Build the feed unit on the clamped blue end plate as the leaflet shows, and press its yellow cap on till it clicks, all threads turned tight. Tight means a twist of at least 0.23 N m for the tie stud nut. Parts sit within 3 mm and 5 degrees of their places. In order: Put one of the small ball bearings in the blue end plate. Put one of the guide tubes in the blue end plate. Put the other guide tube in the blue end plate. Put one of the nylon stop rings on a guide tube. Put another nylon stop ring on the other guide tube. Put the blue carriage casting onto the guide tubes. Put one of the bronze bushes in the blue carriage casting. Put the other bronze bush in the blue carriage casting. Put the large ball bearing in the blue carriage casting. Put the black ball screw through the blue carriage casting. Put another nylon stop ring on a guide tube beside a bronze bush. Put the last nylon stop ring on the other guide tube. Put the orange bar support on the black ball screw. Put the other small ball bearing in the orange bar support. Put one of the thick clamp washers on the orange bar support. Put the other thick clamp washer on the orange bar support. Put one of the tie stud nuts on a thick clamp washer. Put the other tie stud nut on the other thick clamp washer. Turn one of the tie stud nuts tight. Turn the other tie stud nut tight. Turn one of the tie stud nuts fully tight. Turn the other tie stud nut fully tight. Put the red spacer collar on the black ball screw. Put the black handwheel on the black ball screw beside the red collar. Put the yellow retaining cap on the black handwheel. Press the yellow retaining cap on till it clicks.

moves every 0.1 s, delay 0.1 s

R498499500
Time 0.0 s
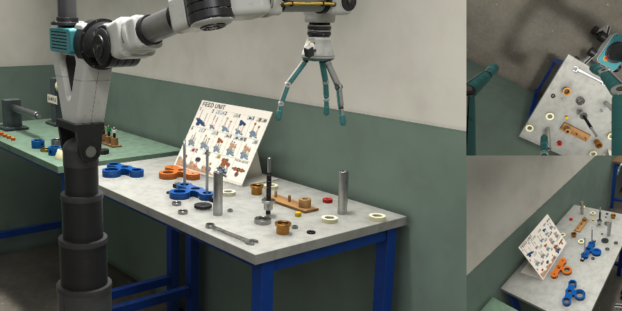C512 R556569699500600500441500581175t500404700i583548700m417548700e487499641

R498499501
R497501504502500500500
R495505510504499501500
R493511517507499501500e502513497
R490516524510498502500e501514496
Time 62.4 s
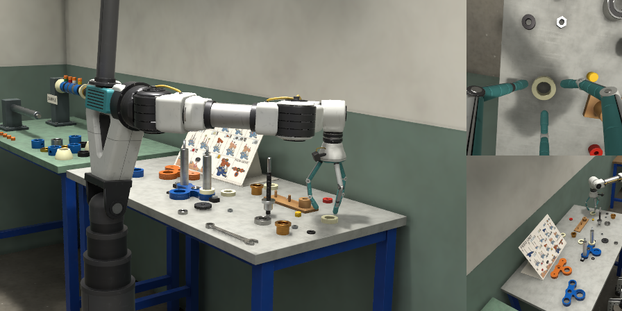C512 R578650772500600500472500596066t500460700i534520700m466520699e540569688

hold
hold
R499508500
R499517500
R499522500
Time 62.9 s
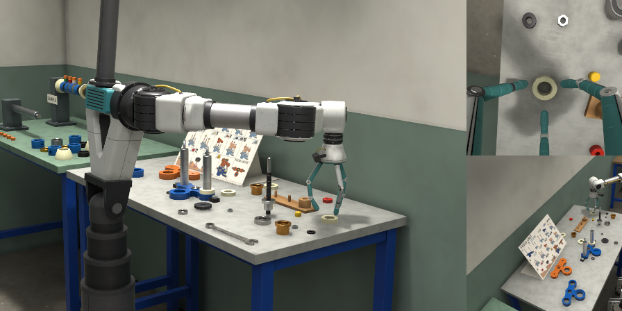C512 R578652772500600500472500596066t500460700i534520700m466520699e540569688

R499519501
R499511501500500500500
hold
hold
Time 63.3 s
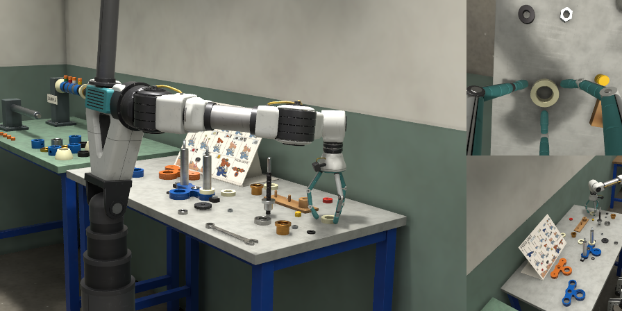C512 R578658772500600500472500596066t500460700i534520700m466520699e540572689

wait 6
R499498500t500506500i495497500m504497501
Rt500512500i490494500m509494501
Rt500503499i496497499m504497499
Rt500508498i489494497m510494497
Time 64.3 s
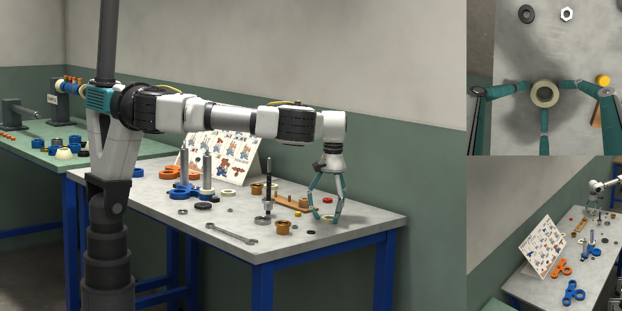C512 R578658772500600500472500596055t500467700i530517700m470517700e540572689

Rt500504500i496498500m503498500
Rt500504500i496498500m504498500
Rt500507499i491494498m510495498
Rt500510497i486491495m515491495
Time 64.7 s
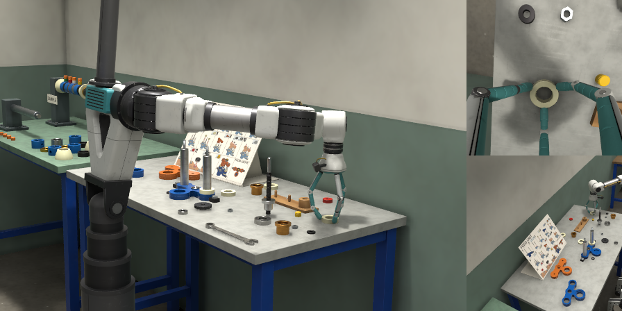C512 R578658772500600500472500596047t500470700i526516700m474515700e540572689

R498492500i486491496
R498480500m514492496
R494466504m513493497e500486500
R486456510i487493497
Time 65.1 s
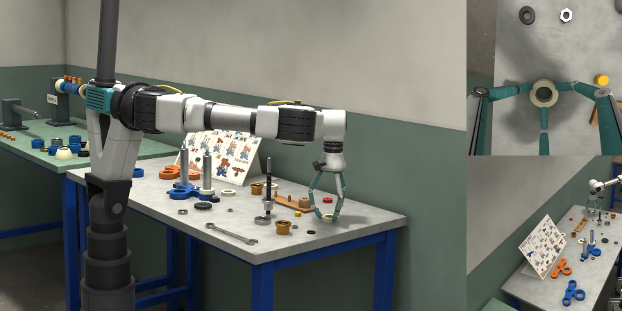C512 R578657772500600500472500596045t500470699i525514699m475514699e540572689

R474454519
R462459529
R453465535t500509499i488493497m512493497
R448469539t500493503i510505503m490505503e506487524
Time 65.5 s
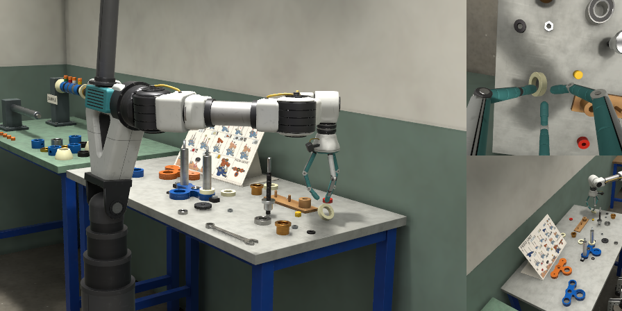C512 R571642777500600500472500596023t500479697i514508697m486508696e540566690

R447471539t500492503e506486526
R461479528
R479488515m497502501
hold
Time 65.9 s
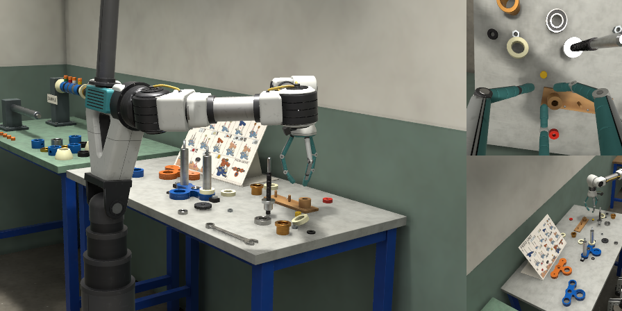C512 R557634788500600500472500596039t500473700i522512699m478512699e542562699

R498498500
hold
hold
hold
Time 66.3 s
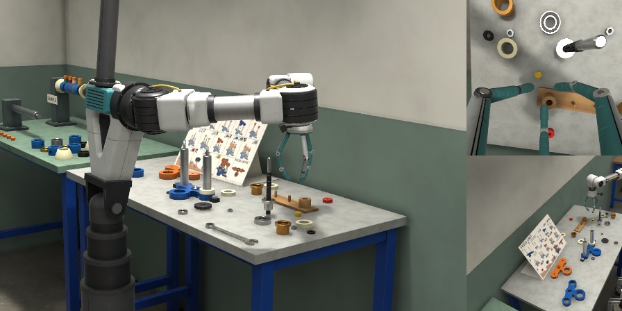C512 R554632790500600500472500596042t500473700i524513699m476514700e542561699

hold
hold
R500503491500504500500t500497500i503502500m497502500
R501509481500509500500t500491500i507505500m493504500
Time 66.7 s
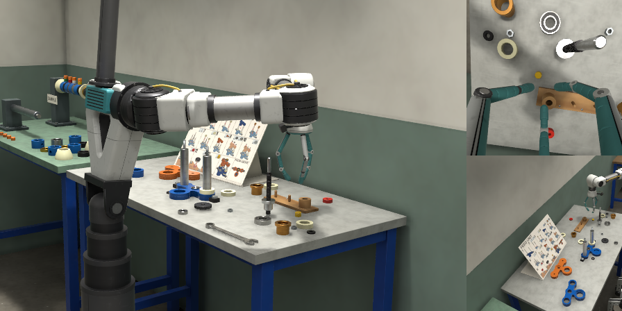C512 R554632790500600500472500596042t500473700i524513699m476514700e542561699

R502516467500515500500t500488500i510506500m490506500
R503521457500520499500t500492500
R504524451500523499500
R503526449500524500500
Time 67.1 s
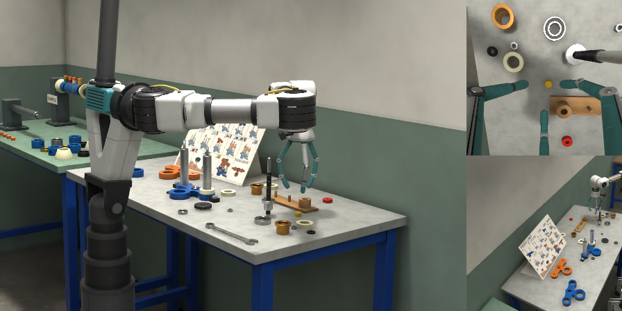C512 R555638779500600500489500599065t500461700i534519699m467519700e540564691

R503526450500523500500
R503525455500521500500
R502521464500517500500
R501516475499512500500
